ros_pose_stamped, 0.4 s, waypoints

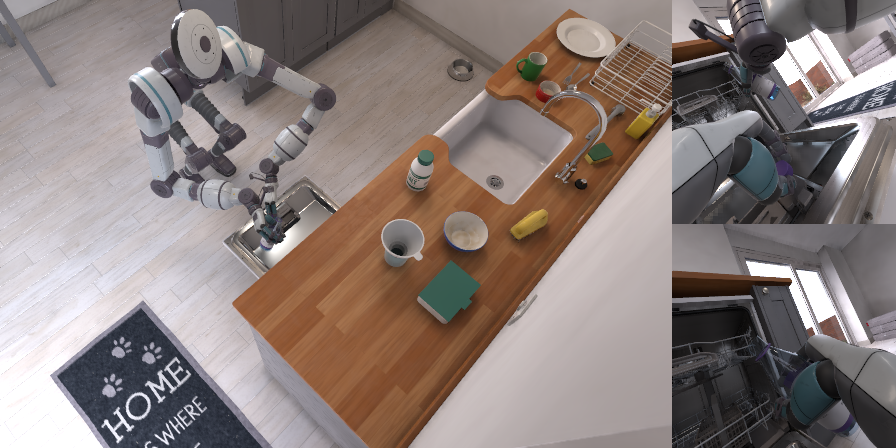R 819 -132 288, 91 22 -36, 38 -79 48, 11, tips 21 41 151, 30 80 153, 6 67 152. L 615 -17 82, 44 -32 -84, -68 49 -54, 21, tips 23 -37 153, 31 -78 155, 5 -78 155. Base. Camera 1587 -725 2147, -30 38 -87, 72 69 5
right_pose: {position: {x: 0.8193, y: -0.1322, z: 0.2881}, orientation: {x: 0.764, y: 0.313, z: 0.558, w: 0.085}}
right_gripper: {position: 0.0113}
right_thumb: {thumb_x: 0.0212, thumb_y: 0.0414, thumb_z: 0.1512}
right_index: {index_x: 0.0300, index_y: 0.0796, index_z: 0.1528}
right_middle: {middle_x: 0.0059, middle_y: 0.0666, middle_z: 0.1521}
left_pose: {position: {x: 0.6148, y: -0.0174, z: 0.0816}, orientation: {x: -0.438, y: 0.853, z: -0.251, w: 0.129}}
left_gripper: {position: 0.0205}
left_thumb: {thumb_x: 0.0231, thumb_y: -0.0375, thumb_z: 0.1530}
left_index: {index_x: 0.0306, index_y: -0.0783, index_z: 0.1552}
left_middle: {middle_x: 0.0052, middle_y: -0.0784, middle_z: 0.1549}
base: {forward: 0.0000, left: 0.0000, turn_left: 0.000}

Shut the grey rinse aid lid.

right_pose: {position: {x: 0.8196, y: -0.1323, z: 0.2877}, orientation: {x: 0.765, y: 0.314, z: 0.556, w: 0.085}}
right_gripper: {position: 0.0000}
right_thumb: {thumb_x: 0.0241, thumb_y: 0.0610, thumb_z: 0.1458}
right_index: {index_x: 0.0296, index_y: 0.0689, index_z: 0.1506}
right_middle: {middle_x: 0.0056, middle_y: 0.0626, middle_z: 0.1507}
left_pose: {position: {x: 0.6148, y: -0.0167, z: 0.0830}, orientation: {x: -0.439, y: 0.853, z: -0.251, w: 0.129}}
left_gripper: {position: 0.0048}
left_thumb: {thumb_x: 0.0253, thumb_y: -0.0540, thumb_z: 0.1488}
left_index: {index_x: 0.0296, index_y: -0.0613, index_z: 0.1492}
left_middle: {middle_x: 0.0062, middle_y: -0.0684, middle_z: 0.1509}
